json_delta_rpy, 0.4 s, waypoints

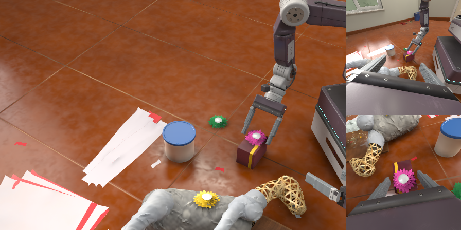R 458 -135 94, 50 50 -71, 71 -71 0, 88. L 411 270 342, 26 -89 -38, -94 -14 -31, 110. Camera 905 931 1287, -10 -72 -69, -98 17 -4

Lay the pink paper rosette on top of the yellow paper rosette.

{"right": {"position": {"x": -0.1, "y": 0.1, "z": 0.3}, "rotation": {"roll": -0.1, "pitch": -0.1, "yaw": 0.0}, "grip": 0.77}, "left": {"position": {"x": 0.0, "y": 0.0, "z": -0.1}, "rotation": {"roll": 0.0, "pitch": -0.1, "yaw": 0.0}}}
